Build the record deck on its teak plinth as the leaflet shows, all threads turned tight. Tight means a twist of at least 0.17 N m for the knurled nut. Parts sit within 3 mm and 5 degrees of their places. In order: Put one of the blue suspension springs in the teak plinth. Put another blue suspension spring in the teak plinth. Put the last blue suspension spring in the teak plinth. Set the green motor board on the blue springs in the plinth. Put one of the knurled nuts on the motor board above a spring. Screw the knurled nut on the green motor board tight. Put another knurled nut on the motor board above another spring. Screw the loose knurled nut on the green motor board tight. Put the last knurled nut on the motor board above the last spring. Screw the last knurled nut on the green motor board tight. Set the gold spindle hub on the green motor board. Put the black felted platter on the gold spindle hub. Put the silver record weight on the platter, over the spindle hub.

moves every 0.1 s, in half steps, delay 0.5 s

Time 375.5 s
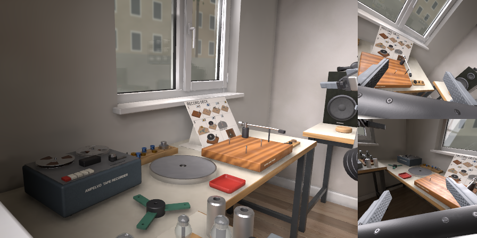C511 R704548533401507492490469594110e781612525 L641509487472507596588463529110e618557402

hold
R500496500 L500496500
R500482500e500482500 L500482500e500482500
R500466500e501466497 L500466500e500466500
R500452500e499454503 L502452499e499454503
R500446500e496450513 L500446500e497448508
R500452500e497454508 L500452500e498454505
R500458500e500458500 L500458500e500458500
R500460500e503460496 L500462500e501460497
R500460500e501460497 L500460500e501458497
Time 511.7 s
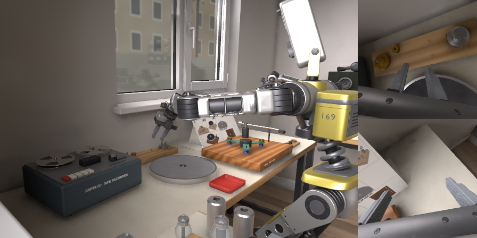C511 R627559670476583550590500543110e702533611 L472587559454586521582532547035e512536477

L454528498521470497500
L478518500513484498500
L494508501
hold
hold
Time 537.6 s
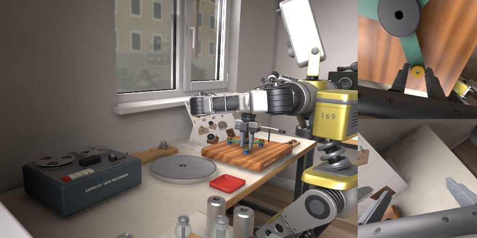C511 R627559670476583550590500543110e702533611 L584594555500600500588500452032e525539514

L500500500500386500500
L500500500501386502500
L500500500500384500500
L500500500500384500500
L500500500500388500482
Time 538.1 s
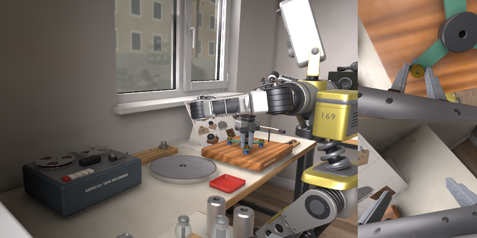C511 R627559670476583550590500543110e702533611 L584594555500600500585500553032e525544513

L500502500500424500500
L501500502500468500500
hold
L501500502500502500500
L501500502500538500500
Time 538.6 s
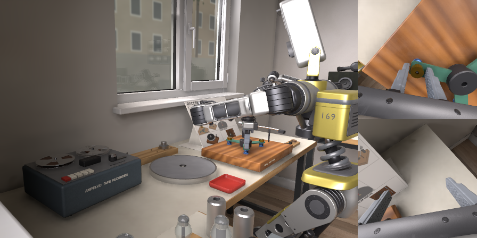C511 R627559670476583550590500543110e702533611 L584594555500600500496500600024e526548512

L501500502500584500500
L500500500500610500500
L500500500500616500500
L500500500500616500500
L500500500500616500500
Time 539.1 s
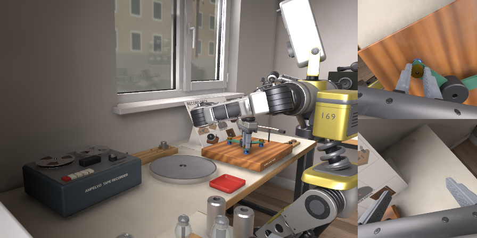C511 R627559670476583550590500543110e702533611 L584594555500600500492500600023e526549513

L500500500500616500500
L499500498500616500500e496478502
L499502498500616500500
L499502498498614501500
L498500501498614501500
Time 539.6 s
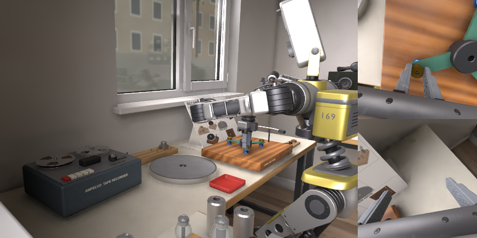C511 R627559670476583550590500543110e702533611 L584594555500600500581500558023e525544513

L497502499500616500500
L497502499500616500500
L497502499500616500500
L497502499500616500500
L498502501500614500500
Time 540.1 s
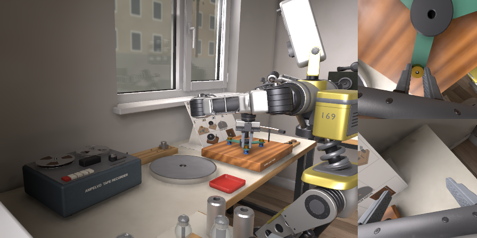C511 R627559670476583550590500543110e702532611 L584594555500600500591500458022e525540514

L498502501500614500500
L498502501501616502490
L498502501501616502500
L498502501500616500500
L498502501500616500500
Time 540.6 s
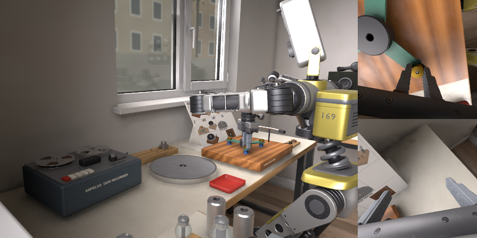C511 R627559670476583550590500543110e702532611 L584594555500600500508500400022e524537514

L498502501500616500500
L498502501500614500500
L498502501500614500500
L498502501500616500500
L498502501500614500500e502482504
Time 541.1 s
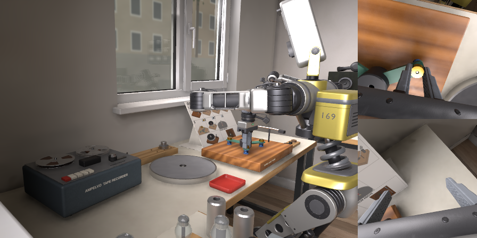C511 R627559670476583550590500543110e702532611 L584595555500600500417500444022e524534515

L498502501500578500500
L498502501500532500500
hold
hold
L498502501500500500510
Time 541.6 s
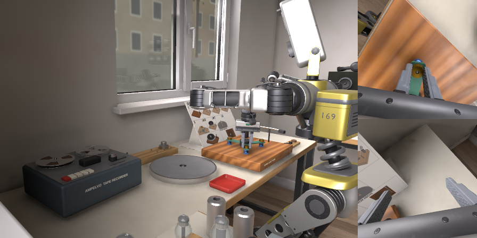C511 R627559670476583550590500543110e702533611 L584595555500600500414500551022e524531515

hold
hold
hold
L500500500500482500500
L500500500500438500500
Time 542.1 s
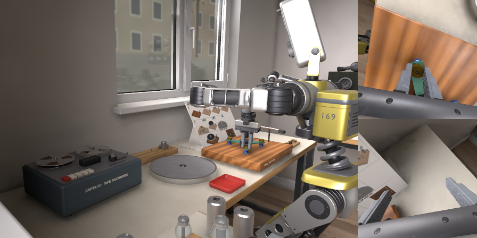C511 R627559670476583550590500543110e702533611 L584595555500600500418500557030e524530515

L501500502500402500500
L501498502500388500500
L500498500500384500500
L500500500500384500500
L500502500500384500500
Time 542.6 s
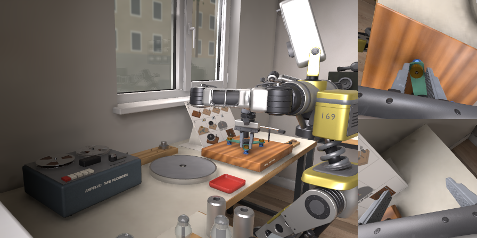C511 R627559670476583550590500543110e702533611 L584595555500600500408500540032e524531515

L500500500500384500500
L500500500500384500500
L502500499500386500500
L500500500501386502500
L500500500501384502500
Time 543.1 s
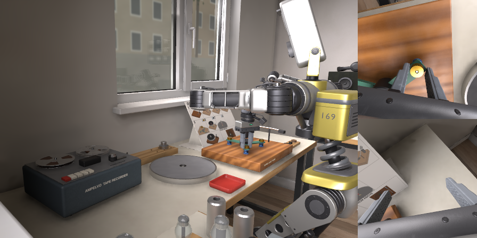C511 R627559670476583550590500543110e702533611 L584595555500600500420500441032e524533515

L500500500500384500500
L500500500500384500500
L500500500500384500500
L500500500500386500500
L500500500500386500500
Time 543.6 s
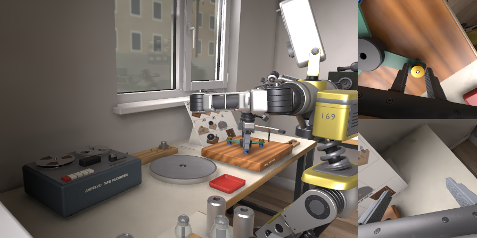C511 R627559670476583550590500543110e702533611 L584595555499600500512500401032e524537514

L500500500500384500500
L500502500500384500500e502508499
L500500500501384502500
L500500500501386502500
L500500500500386500500
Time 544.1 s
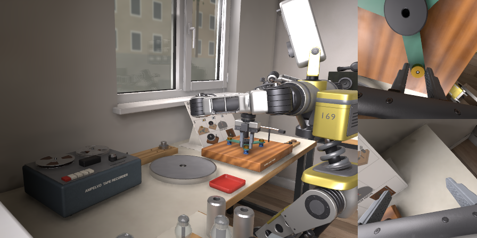C511 R627559670476583550590500543110e702533611 L584595555500600500596500472032e525540514

L500500500500384500500
L500500500500384500500
L502500499500384500500
L500500500500384500500
L500500500500402500482
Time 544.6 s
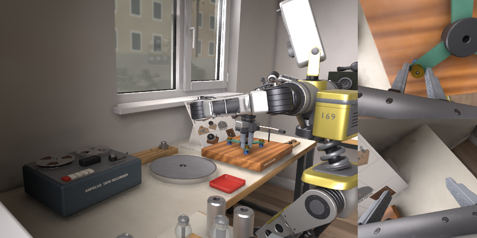C511 R627559670476583550590500543110e702533611 L584595555500600500579500561032e525544513

L500500500500446500500
hold
hold
L501500502500518500500
L500500500500562500500
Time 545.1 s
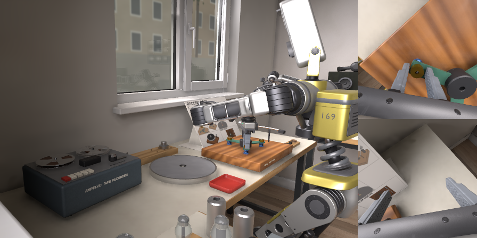C511 R627559670476583550590500543110e702533611 L584595555500600500484500599023e526549512

L500500500500602500500
L500500500500618500500
L500500500500618500500
L500500500500618500500
L500500500500618500500
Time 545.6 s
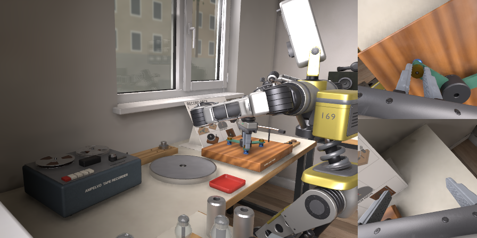C511 R627559670476583550590500543110e702533611 L584595555500600500501500600022e526548513

L500500500500618500500
L499500498500620500500
L499500498500620500500
L499500498500618500500e496478502
L497500499500618500500
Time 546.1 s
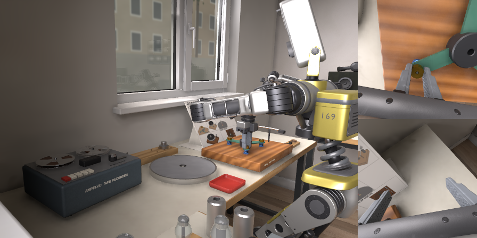C511 R627559670476583550590500543110e702533611 L584595555500600500589500546022e525544513

L497500499500618500500
L497500499500618500500
L497500499500618500500
L497500499500620500500
L496502500500620500500
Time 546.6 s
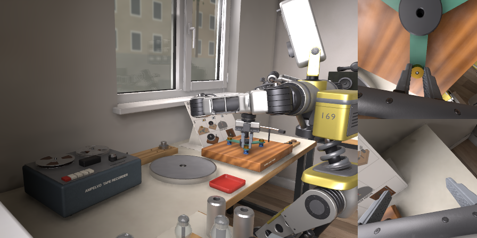C511 R627559670476583550590500543110e702533611 L584595555500600500582500443022e525539514

L496502500500618500500
L496502500500618500500
L496502502501618502500
L496502502501602502500
L500500500500558500500
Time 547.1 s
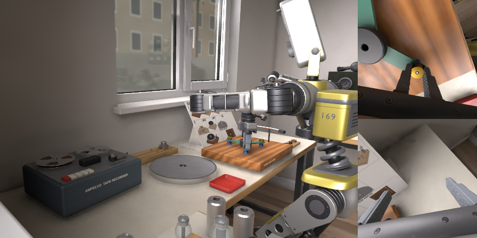C511 R627559670476583550590500543110e702533611 L584595555500600500488500401022e524536514

L499500498500520500500
hold
hold
L499500498498532501500
L499500498498560501500
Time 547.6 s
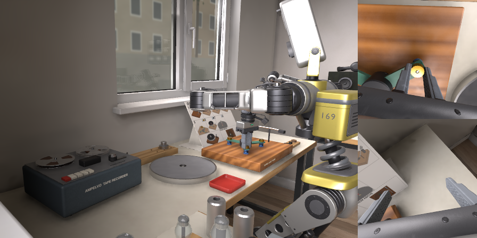C511 R627559670476583550590500543110e702533611 L584595555500600500415500447024e524534515

L499500498500548500500
hold
hold
hold
L498500501500534500500
